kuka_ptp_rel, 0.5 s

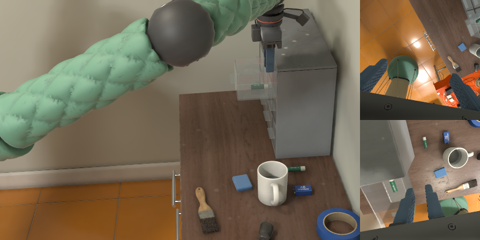R joints -45 134 37 87 121 -76 68, 844 -463 326, 0 0 -100, -71 -71 0, 20. L joints 123 12 -94 82 121 -98 70, 730 -134 550, 0 0 -100, 0 -100 0, 110. Torso joints 635. Camera -275 -1305 1065, 57 62 -54, 70 -71 -7

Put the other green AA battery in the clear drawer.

R: PTP_REL {A1 -4.73, A2 -4.20, A3 -1.57, A4 0.73, A5 -4.13, A6 5.77, A7 -2.03}
R: GRIP(22.9)
L: PTP_REL {A1 -0.15, A2 0.16, A3 -0.04, A4 0.07, A5 -0.09, A6 0.08, A7 -0.18}
SET_torso({t1 1.5})
